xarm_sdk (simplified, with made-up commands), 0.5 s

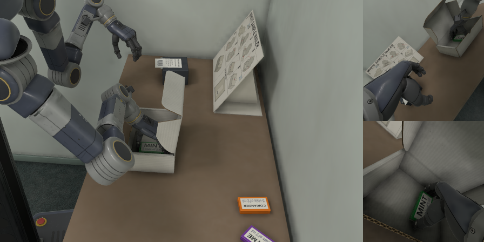R 417 11 19, 0 0 -100, 98 -20 0, 87, tips 15 -5 124, 21 96 125, 4 97 125, -13 97 122, -28 93 108. L 356 380 166, 14 -10 -98, -80 57 -17, 62, tips 15 -8 124, 24 -85 125, 6 -85 125, -9 -41 66, -21 -39 60. Base. Camera 320 -946 895, 15 77 -62, 99 -16 4
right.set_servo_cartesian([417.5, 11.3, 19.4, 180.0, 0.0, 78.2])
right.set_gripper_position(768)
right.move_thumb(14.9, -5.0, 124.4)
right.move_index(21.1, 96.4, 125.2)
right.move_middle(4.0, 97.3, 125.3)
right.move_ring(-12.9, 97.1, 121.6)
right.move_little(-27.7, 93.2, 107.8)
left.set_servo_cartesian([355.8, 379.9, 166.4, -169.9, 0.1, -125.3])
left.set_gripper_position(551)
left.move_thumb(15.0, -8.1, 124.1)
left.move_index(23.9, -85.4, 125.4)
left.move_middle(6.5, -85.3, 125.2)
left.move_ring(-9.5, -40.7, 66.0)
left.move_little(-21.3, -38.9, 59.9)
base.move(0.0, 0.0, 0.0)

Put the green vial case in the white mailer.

right.set_servo_cartesian([417.5, 11.3, 19.6, 180.0, 0.0, 78.2])
right.set_gripper_position(848)
right.move_thumb(15.1, -8.7, 124.3)
right.move_index(21.1, 102.8, 125.1)
right.move_middle(4.0, 103.4, 125.3)
right.move_ring(-12.9, 103.3, 121.6)
right.move_little(-28.4, 102.2, 103.7)
left.set_servo_cartesian([355.7, 379.9, 166.5, -170.0, 0.1, -125.3])
left.set_gripper_position(552)
left.move_thumb(15.2, -8.4, 124.1)
left.move_middle(6.5, -84.9, 125.2)
left.move_ring(-9.5, -40.7, 66.1)
left.move_little(-21.0, -38.9, 59.5)
base.move(-0.2, 0.1, 0.0)
